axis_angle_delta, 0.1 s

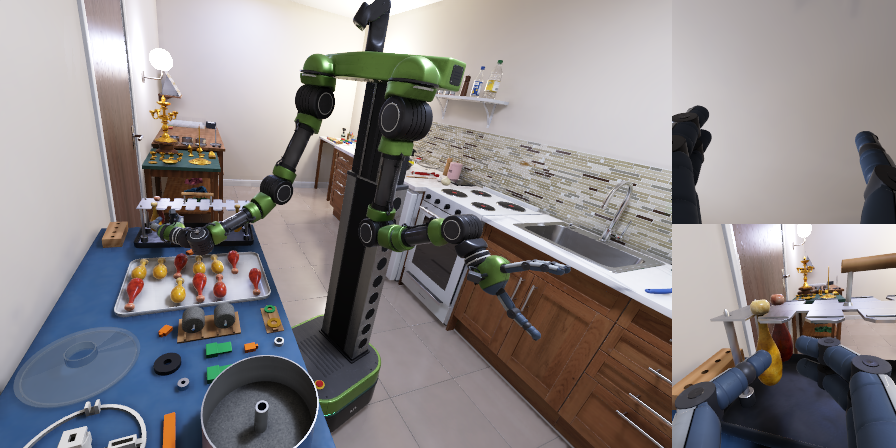R 597 -394 124, -9 -100 -1, -100 9 0, 21, tips 0 -20 145, 12 19 146, -12 18 146. L 192 731 341, 22 97 8, 2 8 -100, 126, tips 0 75 145, 12 -74 147, -12 -74 147. Base. Camera 864 795 652, -65 -66 -39, -75 65 15

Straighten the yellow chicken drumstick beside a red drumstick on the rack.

right position: 1.8 -1.6 -0.1; rotation: -0.09 0.08 0.99 3.5; thumb: 0.0 0.0 0.0; index: 0.0 -0.1 0.0; middle: 0.0 0.0 0.0
left position: 0.0 0.0 0.0; rotation: 0.97 -0.11 0.22 0.1
base: 0.0 0.0 0.0
